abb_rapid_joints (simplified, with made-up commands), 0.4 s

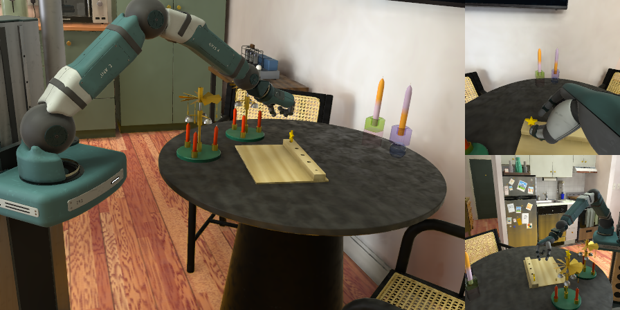R joints -59 40 84 2 53, 414 657 888, -19 62 -76, 94 33 3, 12, tips 15 28 125, 15 66 126, 6 44 74. Torso joints 478. Base. Camera 781 -767 1296, -32 88 -36, 93 36 5
MoveAbsJ [-58.9,39.6,84.0,2.2,53.2], v10, fine, tool0;
g_MoveTo 11.7;
Set_thumb [15.4,28.2,124.6];
Set_index [15.4,66.2,125.8];
Set_middle [5.9,43.6,74.3];
Set_torso [478.2];
Set_base [0.0,0.0,0.0];

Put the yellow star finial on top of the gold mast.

MoveAbsJ [-58.3,52.0,68.1,6.5,52.8], v200, fine, tool0;
g_MoveTo 11.4;
Set_thumb [15.7,28.2,124.5];
Set_index [15.2,65.9,125.8];
Set_middle [5.7,43.8,74.7];
Set_base [0.3,0.0,0.0];
